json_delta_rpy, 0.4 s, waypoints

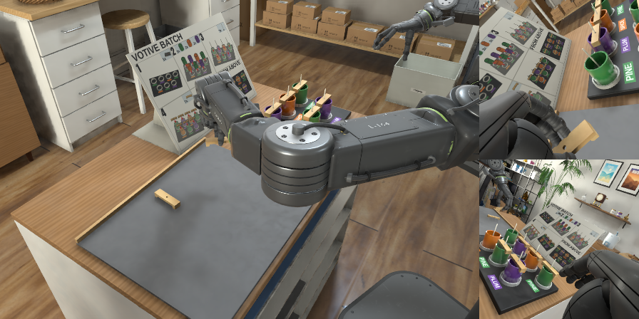R 519 -256 187, -3 44 -90, 59 73 34, 81, tips 13 -10 103, 18 89 104, 3 90 105, -11 90 102, -24 88 86. L 513 395 128, 0 1 -100, -87 49 1, 14, tips 12 -26 105, 20 -53 105, 5 -52 106, -9 -35 47, -18 -36 42. Base. Camera -129 807 662, 63 -46 -62, -59 -81 1

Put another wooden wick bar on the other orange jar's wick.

{"right": {"position": {"x": 0.1, "y": -0.3, "z": -0.1}, "index": {"index_x": 0.1, "index_y": 0.0, "index_z": 0.0}}, "left": {"position": {"x": -11.8, "y": -144.2, "z": 15.9}, "rotation": {"roll": -0.8, "pitch": -0.1, "yaw": 29.3}, "grip": 0.01, "thumb": {"thumb_x": 0.4, "thumb_y": -10.1, "thumb_z": -3.0}, "index": {"index_x": -0.2, "index_y": 4.6, "index_z": -1.8}, "middle": {"middle_x": -0.2, "middle_y": 5.8, "middle_z": -2.1}, "ring": {"ring_x": -0.2, "ring_y": -0.2, "ring_z": -0.2}, "little": {"little_x": 0.4, "little_y": 0.0, "little_z": -0.1}}, "base": {"forward": -0.1, "left": 0.1, "turn_left": 0.0}}
